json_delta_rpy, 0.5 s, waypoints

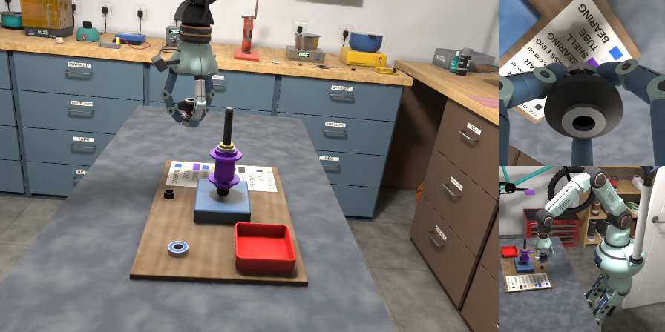R 479 211 1004, -1 -1 -100, -44 90 0, 29, tips 0 -22 146, 19 11 146, -20 12 145. Base. Camera 606 -622 1271, 0 92 -40, 99 4 9

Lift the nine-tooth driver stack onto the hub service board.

{"arm": {"position": {"x": -1.5, "y": -0.3, "z": -98.1}, "rotation": {"roll": 0.2, "pitch": -0.1, "yaw": 0.0}, "grip": 0.10, "thumb": {"thumb_x": 0.0, "thumb_y": 15.4, "thumb_z": -6.7}, "index": {"index_x": -19.1, "index_y": -11.3, "index_z": -10.6}, "middle": {"middle_x": 17.8, "middle_y": -10.7, "middle_z": -9.3}}}
